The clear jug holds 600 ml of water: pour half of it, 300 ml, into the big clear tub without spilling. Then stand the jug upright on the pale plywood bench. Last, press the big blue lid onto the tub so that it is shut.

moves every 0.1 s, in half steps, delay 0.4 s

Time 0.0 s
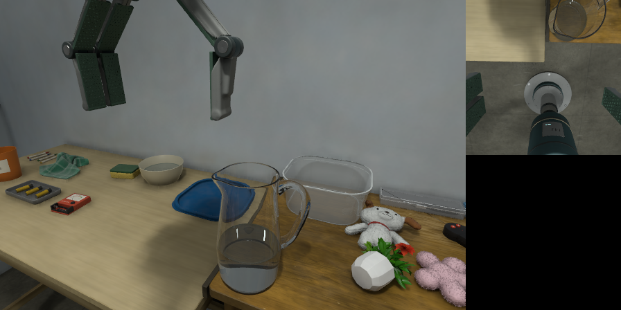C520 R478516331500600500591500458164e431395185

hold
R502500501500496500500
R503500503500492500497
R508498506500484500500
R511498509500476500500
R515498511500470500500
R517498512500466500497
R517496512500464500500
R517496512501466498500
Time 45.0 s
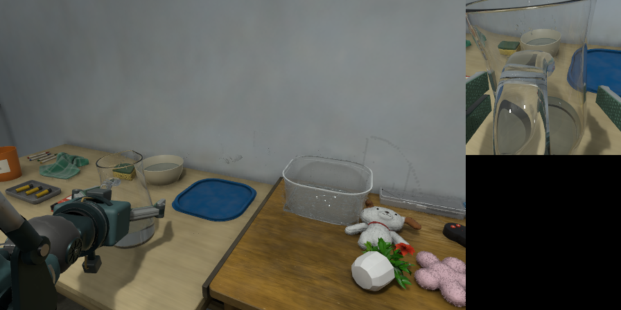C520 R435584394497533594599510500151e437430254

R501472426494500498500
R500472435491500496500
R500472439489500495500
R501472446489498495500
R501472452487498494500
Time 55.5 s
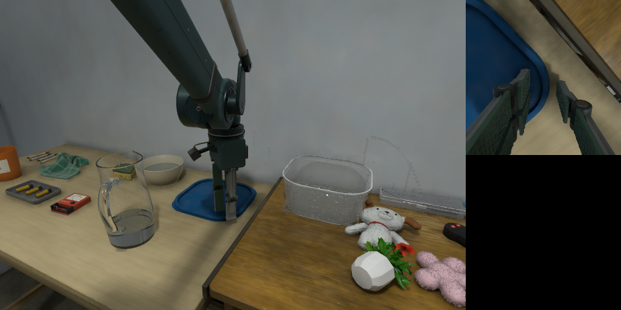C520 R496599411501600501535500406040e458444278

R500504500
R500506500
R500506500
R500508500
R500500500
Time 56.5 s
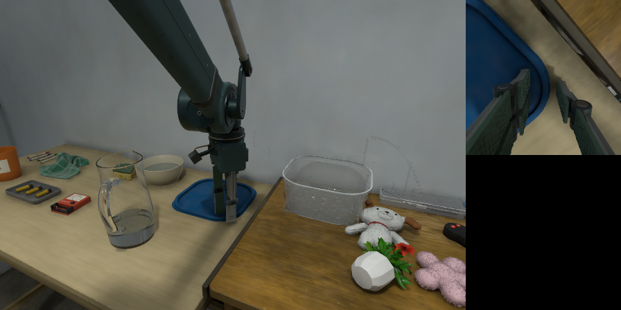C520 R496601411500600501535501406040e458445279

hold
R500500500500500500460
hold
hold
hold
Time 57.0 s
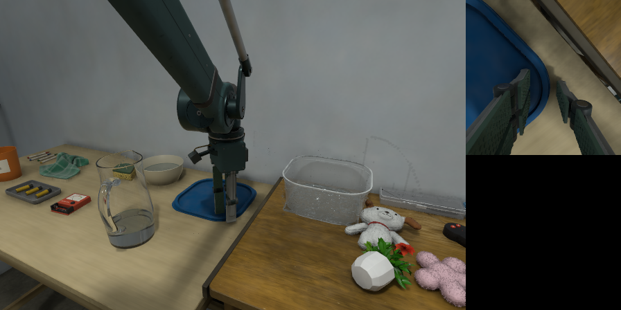C520 R496601411500600501535500406040e458445279

hold
hold
hold
hold
hold
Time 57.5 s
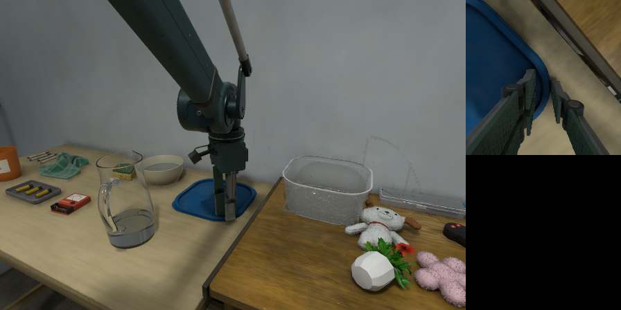C520 R496601411500600501535500406018e458445279

hold
hold
R500492500
R500480500
R500460500
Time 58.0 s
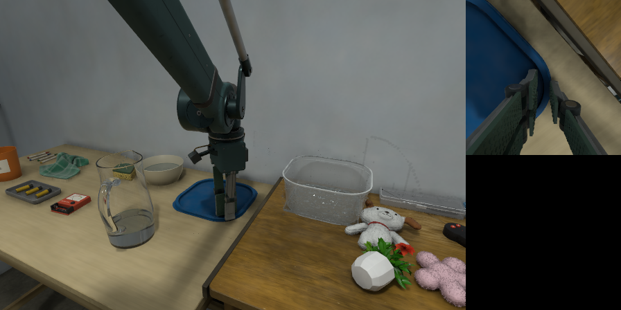C520 R496601411500600501535501406018e458445279

R501442503
R505426504
R509414504
R509404504
R510400507
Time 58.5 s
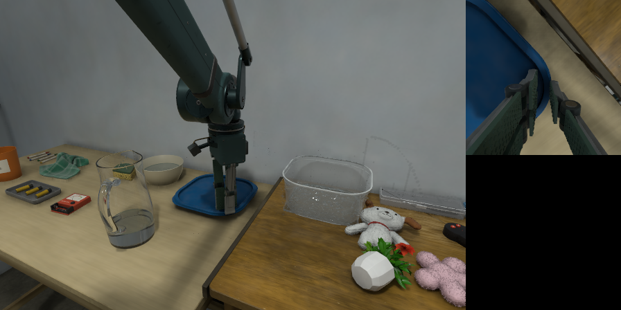C520 R496594411500600500535500406018e458444277

R515404504
R523414501
R543436492
R562460483
R581482474
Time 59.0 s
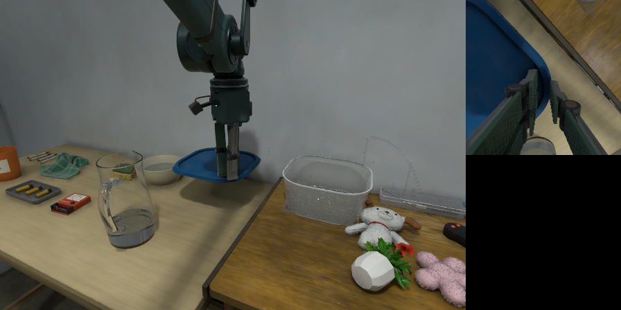C520 R498569412500600500535500406018e456438269

R592496468
R598504466
R596502465
R598502466
R598502466497502497500
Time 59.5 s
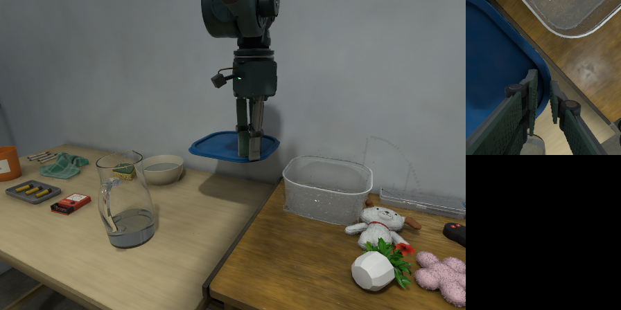C520 R514556408500600501535501406018e459436263

R598502464
R598502466
R598502466
R595502467
R587506470
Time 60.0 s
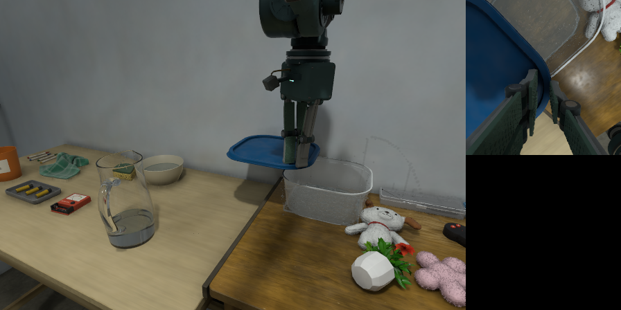C520 R541556398499600500534500406018e468437261

R576512474
R551520483
R528526490
R512524498
R503516499
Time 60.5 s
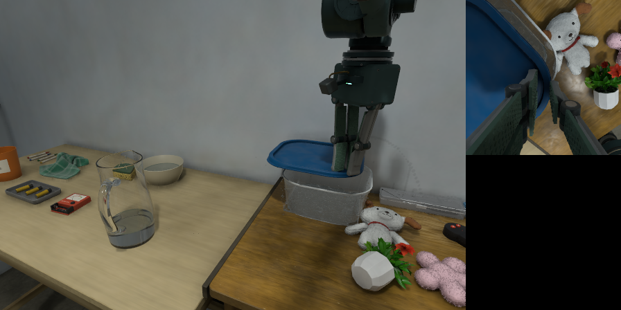C520 R567558389499600500534500406018e478440261

R498508499
R500502500
hold
hold
hold
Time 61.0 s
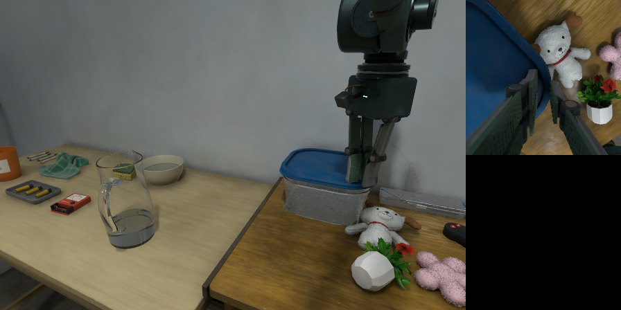C520 R573563387501600500534499406018e482442263

hold
hold
hold
hold
hold
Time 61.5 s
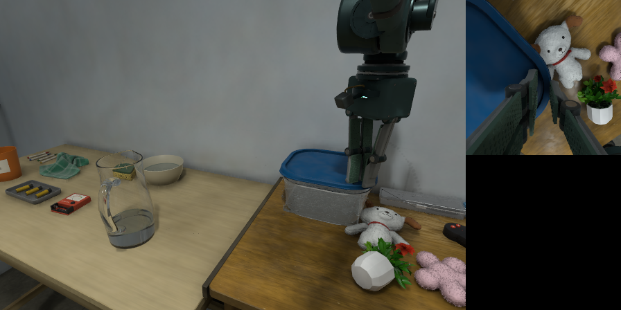C520 R573563387501600500534499406018e482442263

hold
hold
hold
hold
hold
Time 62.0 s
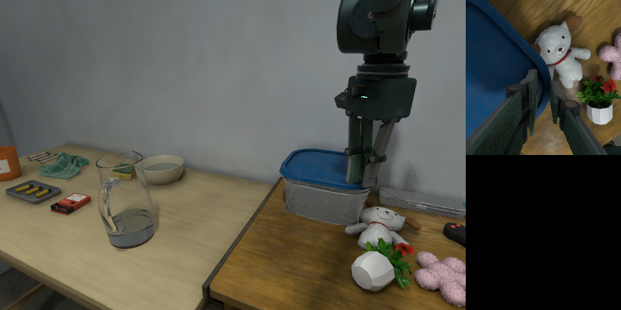C520 R573563387501600500534499406018e482442263

hold
hold
hold
hold
hold
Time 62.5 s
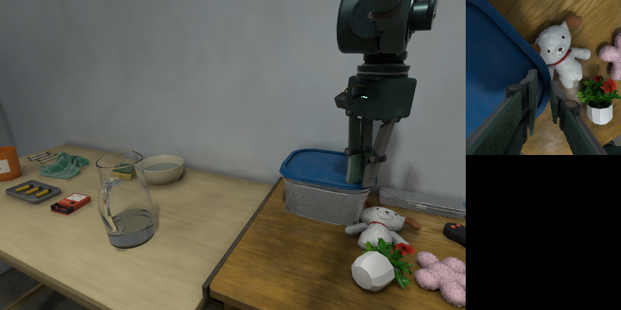C520 R573563387501600500534499406018e482442263

hold
hold
hold
hold
hold
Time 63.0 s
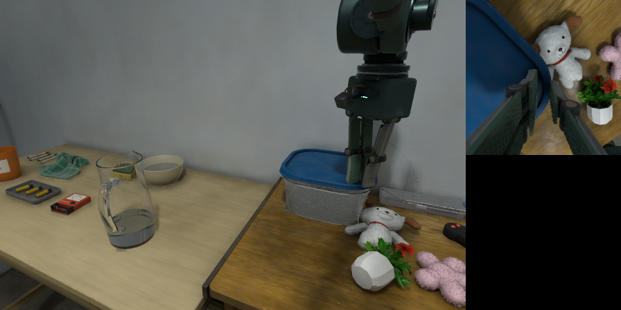C520 R573563387501600500534499406018e482442263

hold
hold
hold
hold
hold
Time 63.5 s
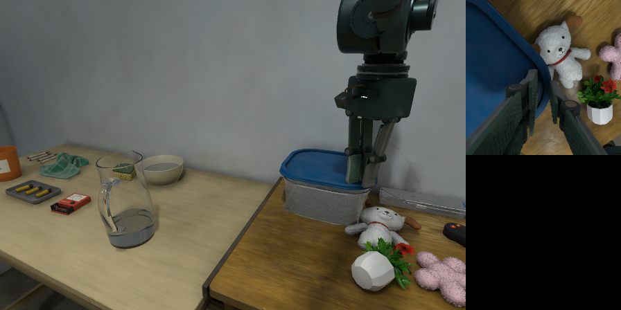C520 R573563387501600500534499406018e482442263

hold
hold
hold
hold
hold
